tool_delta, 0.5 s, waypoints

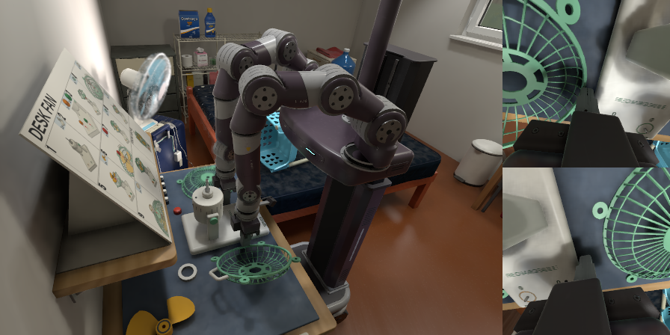R -53 714 775, 0 100 0, -37 0 93, 0. L 23 713 588, 1 100 0, -38 0 93, 0. Base. Camera 754, 3 58 81, 100 -6 0

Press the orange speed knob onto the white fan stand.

R500500500500500500500 L500501488500500500505 B500500500
